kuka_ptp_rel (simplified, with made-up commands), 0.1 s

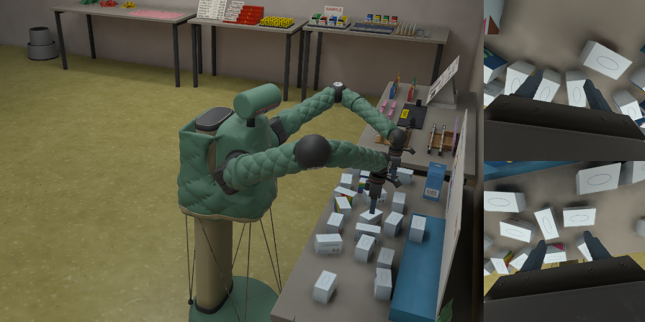R joints 130 29 -125 117 -63 65 68, 643 -46 219, -1 -1 -100, 8 -100 1, 72. L joints 119 70 -123 116 -84 81 57, 664 429 134, 0 0 -100, 24 -97 0, 79. Torso joints 602. Base. Camera 825 -1901 1334, -35 82 -46, 92 39 1

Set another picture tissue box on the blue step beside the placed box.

R: PTP_REL {A1 -1.63, A2 -1.76, A3 -0.31, A4 -0.34, A5 -1.39, A6 -1.56, A7 1.63}
L: PTP_REL {A1 0.21, A2 2.85, A3 0.07, A4 0.18, A5 -1.00, A6 1.29, A7 5.16}
SET_base({forward 0.1, left -0.1, turn_left -0.04})
